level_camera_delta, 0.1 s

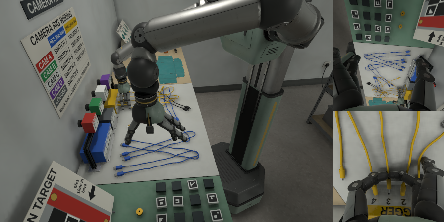R -309 769 1114, 2 100 7, 7 7 -100, 0, tips 0 -10 129, 23 78 145, 0 7 131, -23 81 144. L -72 457 441, -1 100 0, -100 -1 -6, 126, tips 0 76 145, 23 -102 129, 0 -74 147, -23 -102 129. Base. Camera 791, -3 62 78, 100 5 0

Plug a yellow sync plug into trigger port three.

R502502501495501499500t500505497i500500500m500492495r500497501 L500500501500500500500t500500500i500500501r500500501 B500500500
